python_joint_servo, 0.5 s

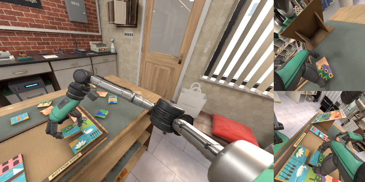R joints 84 7 -63 72 96 -86 -54, 483 111 63, -1 0 -100, -44 90 0, 52, tips 15 14 125, 24 81 125, 6 81 125, -10 42 57, -22 42 51. L joints 116 39 -133 40 132 -114 -166, 519 435 46, 0 0 -100, 94 35 0, 96, tips 15 11 123, 24 -104 125, 7 -104 125, -10 -40 66, -21 -39 59. Torso joints 187. Base. Camera 176 -33 405, 78 -34 -52, -36 -93 7
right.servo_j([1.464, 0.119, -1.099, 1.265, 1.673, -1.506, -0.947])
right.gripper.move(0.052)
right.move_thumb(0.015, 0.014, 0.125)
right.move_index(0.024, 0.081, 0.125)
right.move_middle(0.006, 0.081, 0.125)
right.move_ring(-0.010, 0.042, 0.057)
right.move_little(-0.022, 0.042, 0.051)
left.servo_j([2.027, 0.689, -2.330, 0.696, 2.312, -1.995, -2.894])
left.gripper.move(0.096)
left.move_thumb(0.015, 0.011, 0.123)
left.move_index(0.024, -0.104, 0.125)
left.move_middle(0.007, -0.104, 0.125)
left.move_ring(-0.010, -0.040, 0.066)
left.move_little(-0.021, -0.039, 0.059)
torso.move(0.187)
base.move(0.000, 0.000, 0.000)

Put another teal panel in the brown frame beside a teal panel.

right.servo_j([1.447, 0.084, -1.110, 1.251, 1.677, -1.512, -0.990])
right.gripper.move(0.037)
right.move_thumb(0.016, 0.022, 0.123)
right.move_index(0.024, 0.077, 0.125)
right.move_middle(0.006, 0.077, 0.124)
right.move_little(-0.021, 0.042, 0.051)
left.servo_j([2.027, 0.689, -2.330, 0.698, 2.312, -1.995, -2.890])
left.move_thumb(0.015, 0.011, 0.124)
left.move_ring(-0.010, -0.040, 0.065)
